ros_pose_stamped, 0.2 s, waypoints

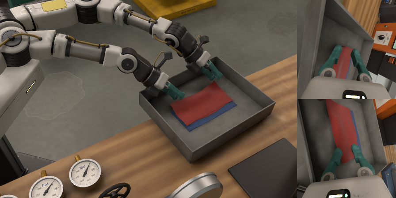R 621 183 53, 80 5 -59, 54 -48 69, 24. L 724 305 53, 76 -8 -65, 54 -48 69, 24. Camera 710 -485 757, -18 65 -73, 96 26 0
right_pose: {position: {x: 0.6211, y: 0.1830, z: 0.0533}, orientation: {x: 0.762, y: 0.466, z: 0.398, w: 0.210}}
right_gripper: {position: 0.0236}
left_pose: {position: {x: 0.7244, y: 0.3052, z: 0.0525}, orientation: {x: 0.788, y: 0.449, z: 0.342, w: 0.245}}
left_gripper: {position: 0.0239}

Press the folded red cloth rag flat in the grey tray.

right_pose: {position: {x: 0.6159, y: 0.1856, z: 0.0837}, orientation: {x: 0.762, y: 0.466, z: 0.398, w: 0.210}}
left_pose: {position: {x: 0.7148, y: 0.3122, z: 0.0786}, orientation: {x: 0.789, y: 0.449, z: 0.341, w: 0.245}}
